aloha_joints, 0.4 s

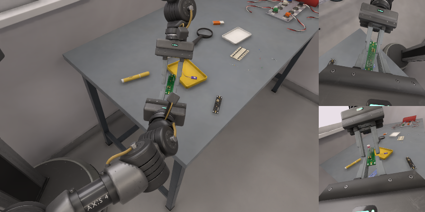R joints 56 -1 -62 57 -37 19 -142, 588 206 142, 4 98 -17, 100 -4 0, 21. L joints 93 44 -105 83 -48 36 -134, 589 232 161, -2 -66 -75, -100 4 -1, 32. Torso joints 789. Camera 604 -236 618, -6 62 -78, 99 13 2
[1.625, 0.774, -1.834, 1.442, -0.845, 0.620, -2.331, 0.29, 0.979, -0.014, -1.088, 0.996, -0.638, 0.328, -2.481, 0.19, 0.789]

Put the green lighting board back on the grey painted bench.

[1.635, 0.768, -1.838, 1.440, -0.856, 0.621, -2.327, 0.29, 0.979, -0.014, -1.088, 0.997, -0.638, 0.328, -2.481, 0.00, 0.789]
